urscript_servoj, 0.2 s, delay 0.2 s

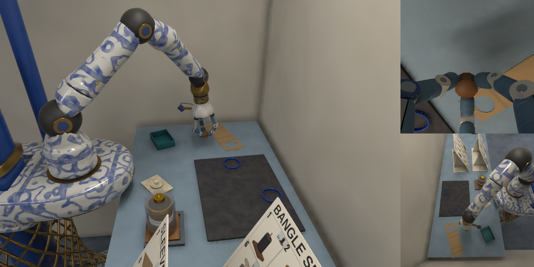R joints -24 43 14 96 -16 37 5, 496 292 73, 9 6 -99, 75 66 11, 22, tips 0 -20 146, 16 9 146, -17 10 146. Torso joints 532. Base. Camera 395 -754 673, 7 86 -50, 100 -9 -2
servoj([-0.4128, 0.7489, 0.2461, 1.6680, -0.2836, 0.6498, 0.0861])
rq_move(215)
set_thumb([0.000, -0.020, 0.146])
set_index([0.016, 0.009, 0.146])
set_middle([-0.017, 0.010, 0.146])
set_torso([0.532])
set_base([0.000, 0.000, 0.0000])

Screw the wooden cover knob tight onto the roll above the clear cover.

servoj([-0.3524, 0.4468, 0.2531, 2.0062, -0.3438, 0.3316, 0.0327])
rq_move(241)
set_thumb([0.000, -0.012, 0.143])
set_index([0.006, 0.003, 0.141])
set_middle([-0.007, 0.005, 0.142])
set_base([0.000, 0.000, -0.0002])
